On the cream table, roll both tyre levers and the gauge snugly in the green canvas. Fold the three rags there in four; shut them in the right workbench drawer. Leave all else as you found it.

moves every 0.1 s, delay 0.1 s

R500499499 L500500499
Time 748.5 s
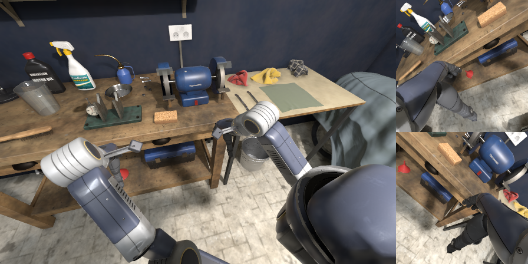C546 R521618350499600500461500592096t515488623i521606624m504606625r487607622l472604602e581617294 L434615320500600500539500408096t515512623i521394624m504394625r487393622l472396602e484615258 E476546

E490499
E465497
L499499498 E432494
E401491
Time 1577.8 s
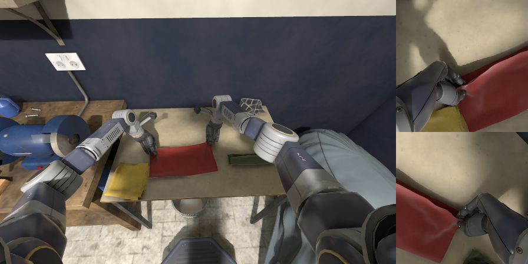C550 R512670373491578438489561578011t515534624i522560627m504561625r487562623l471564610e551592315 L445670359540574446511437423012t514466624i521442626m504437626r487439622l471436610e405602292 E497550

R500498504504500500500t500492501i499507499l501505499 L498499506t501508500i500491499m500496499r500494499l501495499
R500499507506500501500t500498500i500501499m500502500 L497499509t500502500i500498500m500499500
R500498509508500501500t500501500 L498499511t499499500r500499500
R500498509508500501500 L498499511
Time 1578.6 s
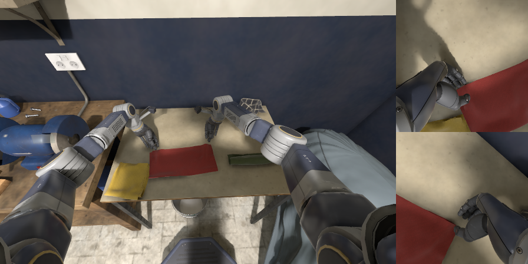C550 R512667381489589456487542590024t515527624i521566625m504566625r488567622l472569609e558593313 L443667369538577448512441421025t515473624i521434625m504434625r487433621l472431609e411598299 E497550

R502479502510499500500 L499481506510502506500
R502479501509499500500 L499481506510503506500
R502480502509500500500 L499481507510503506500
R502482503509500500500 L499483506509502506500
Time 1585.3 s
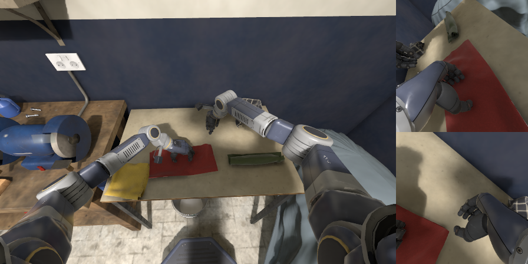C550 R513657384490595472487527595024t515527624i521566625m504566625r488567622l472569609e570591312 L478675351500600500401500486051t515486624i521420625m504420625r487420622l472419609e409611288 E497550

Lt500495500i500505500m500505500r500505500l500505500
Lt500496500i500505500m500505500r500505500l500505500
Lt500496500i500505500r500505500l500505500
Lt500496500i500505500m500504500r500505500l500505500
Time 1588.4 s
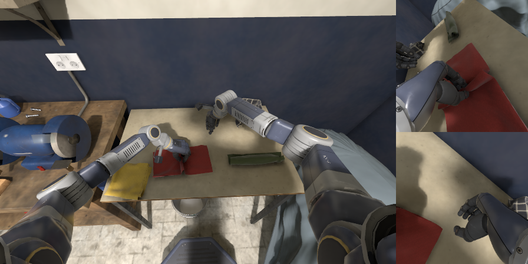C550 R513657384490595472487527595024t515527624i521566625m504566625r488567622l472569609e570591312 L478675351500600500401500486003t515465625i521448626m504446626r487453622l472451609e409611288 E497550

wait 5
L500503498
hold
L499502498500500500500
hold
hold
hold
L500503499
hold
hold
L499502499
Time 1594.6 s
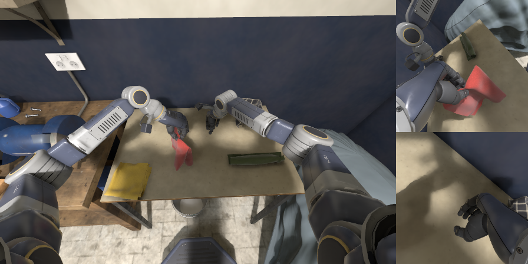C550 R513657384490595472487527595024t515527624i521566625m504566625r488567622l472569609e570591312 L478630351500600500401500486000t516462625i521448626m504446626r487453622l472451609e401594294 E497550

hold
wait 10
L491498506501493499500
L481497514501487499500e491498493
L477497517501485498500e490497493
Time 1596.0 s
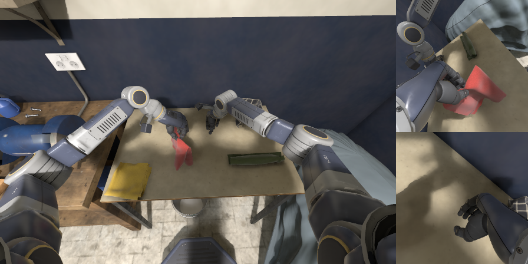C550 R513657384490595472487527595024t515527624i521566625m504566625r488567622l472569609e570591312 L475630353501600501402501479000t516462625i521448626m504446626r487453622l472451609e398594293 E497550

L477497517501485498500
L478497517501485498500
L478496517501485498500
L478496516501485499500
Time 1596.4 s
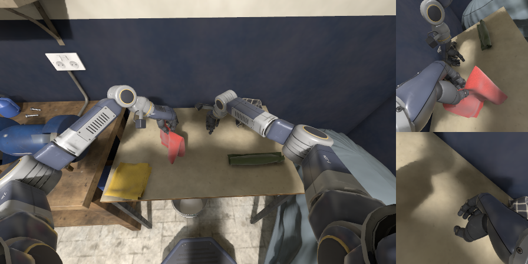C550 R513657384490595472487527595024t515527624i521566625m504566625r488567622l472569609e570591312 L466629362503600502410504457000t516462625i521448626m504446626r487453622l472451609e395594289 E497550

L478497516501485499500
L478497517501485498500
L478497517501485498500
L478496517502485499500e496496498
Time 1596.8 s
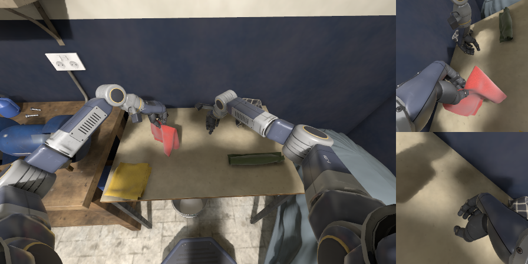C550 R513657384490595472487527595024t515527624i521566625m504566625r488567622l472569609e570591312 L456628369505600504422507438000t516461624i521448626m504446626r487453622l472451609e393594287 E497550

L478496517502485499500e496495498
L479498516502485499500
L479500516503485499500
L479500517503485499500
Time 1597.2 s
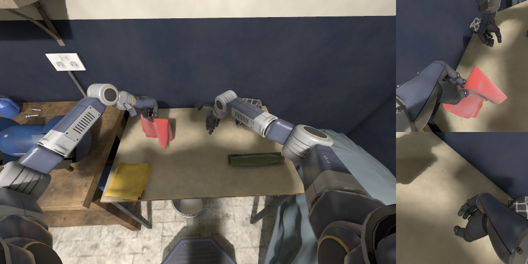C550 R513657384490595472487527595024t515527624i521566625m504566625r488567622l472569609e570591312 L446627378506600508438510422000t516461624i521448626m504446626r487453622l472451609e391594286 E497550

L479500517503486499500
L479500517503486499500
L479500517503485499500
L480500517503485500500
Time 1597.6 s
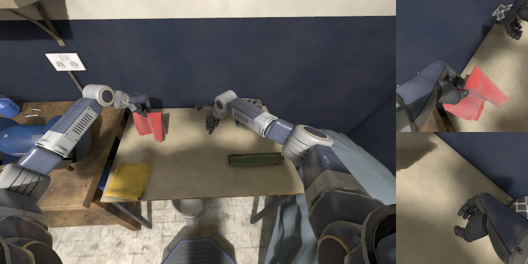C550 R513657384490595472487527595024t515527624i521566625m504566625r488567622l472569609e570591312 L435628387505599514460515410000t516461624i521447626m504446626r487453622l472451609e392594285 E497550

L479500517503485500500e501496505
L479499518504486499500
L479500517504486499500
L479500517503485500500
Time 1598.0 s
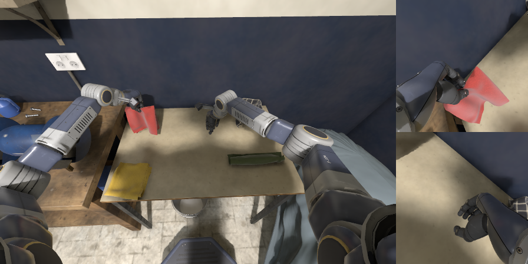C550 R513657384490595472487527595024t515527624i521566625m504566625r488567622l472569609e570591312 L427628395503598519478519404000t516461624i521447626m504446626r487453622l472451609e392593287 E497550

L480500517503485500500
L480499517503485499500
L481500516503486499500
L488503508503492500500
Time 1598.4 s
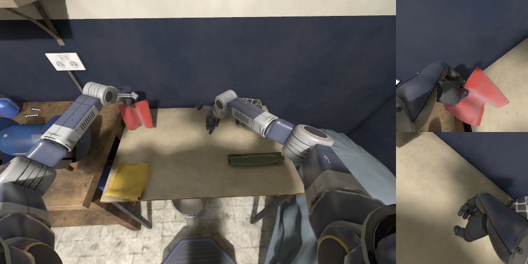C550 R513657384490595472487527595024t515527624i521566625m504566625r488567622l472569609e570591312 L418628403500597523500523403000t516461624i521447626m504446626r487453622l472451609e395592290 E497550

L497506499503497501500
L501507495503499501500
L502508494503500500500
L501510489504500500500e496509489
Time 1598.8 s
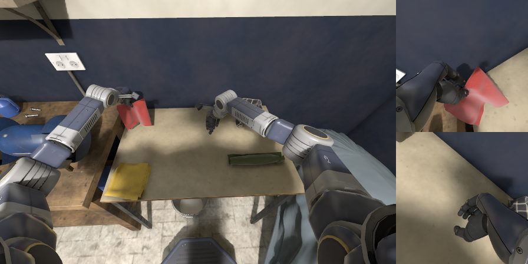C550 R513657384490595472487527595024t515527624i521566625m504566625r488567622l472569609e571591312 L416631404498596527505527404000t516461624i521447626m504446626r487453622l472451609e395596288 E497550

L501512484504500501500e495513483
L501512481504500500500
L502513481504500500500
L502513482505500500500
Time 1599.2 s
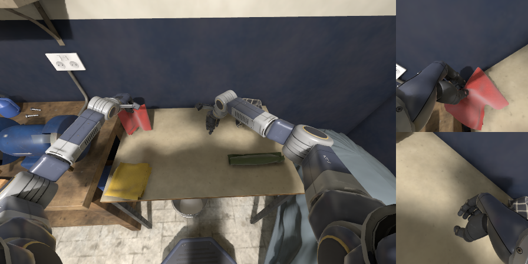C550 R513657384490595472487527595024t515527624i521566625m504566625r488567622l472569609e570591312 L416637397498594533505533406000t516461624i521447626m504446626r487453622l472451609e393603279 E497550

L502512483505500500500
L502511483504500500500
L502511483504500501500
L501512483505500501500
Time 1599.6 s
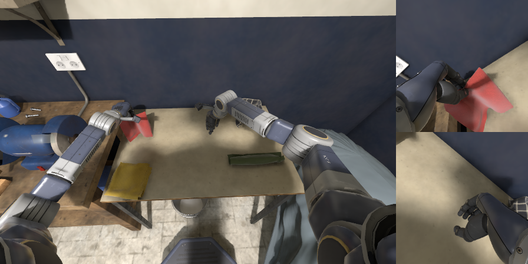C550 R513657384490595472487527595024t515527624i521566625m504566625r488567622l472569609e570591312 L416642390498592539505539408000t516461624i521447626m504446626r487453622l472451609e395612270 E497550

L501512483505500500500
L502514482504500500500
L502516482504500500500
L502517482505500500500
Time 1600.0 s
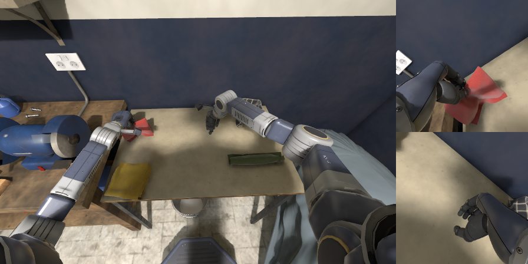C550 R513657384490595472487527595024t515527624i521566625m504566625r488567622l472569609e570591312 L417649383498589546505546412000t516461624i521447626m504446626r487453622l472451609e400621259 E497550

L501517481505500501500
L502516481504501501500
L501516482504500500500i499514494
L501516483504500500500
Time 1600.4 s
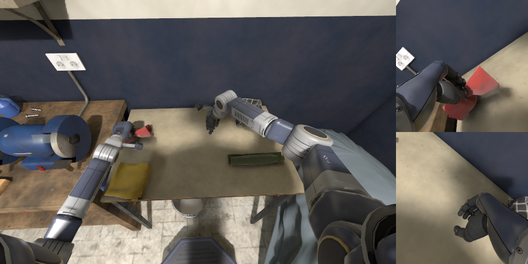C550 R513657384490595472487527595024t515527624i521566625m504566625r488567622l472569609e570591312 L417656376497586552504552415000t516461624i521447626m504446626r487453622l472451609e407628248 E497550

L502514483503500500500
L501512483503500500500
L501513483503500500500i496513495
L501513484503500500500
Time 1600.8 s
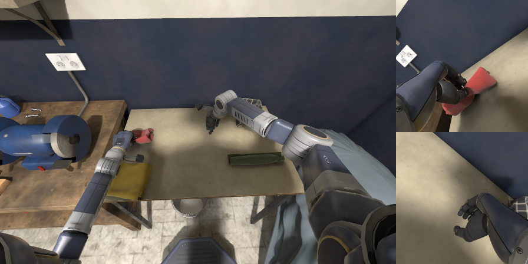C550 R513657384490595472487527595024t515527624i521566625m504566625r488567622l472569609e570591312 L417662369497583556505556418000t516461624i524448626m504446626r487453622l472451609e413631240 E497550

L501512485502500500500
L501507490501500500500
Lm501508496
Lt503478491
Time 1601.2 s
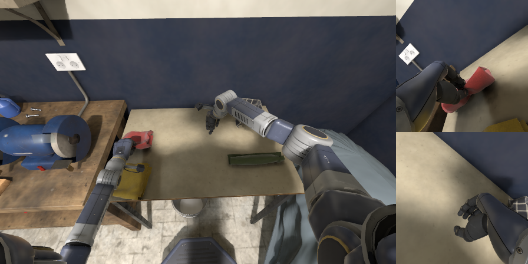C550 R513657384490595472487527595024t515527624i521566625m504566625r488567622l472569609e570591312 L417666365497581559505559419000t515461624i521447626m504446626r487453622l472451609e416632236 E497550

hold
hold
R495497498504493501500t500491500i500509500m500509500r500509500l500509500 Li499515494
R490495497507487502500t500487500i500513500m500513500r500512500l501511500
R488495497508485503500r500512500
